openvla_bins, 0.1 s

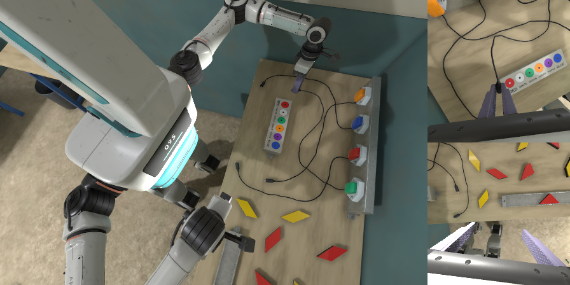R 4 237 579, 8 34 94, -49 83 -26, 128. L 363 -236 856, 8 48 87, -58 73 -35, 14. Base. Camera 861, -8 -34 -94

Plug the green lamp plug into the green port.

128 128 128 128 128 128 255 123 137 124 120 140 129 0 128 128 128
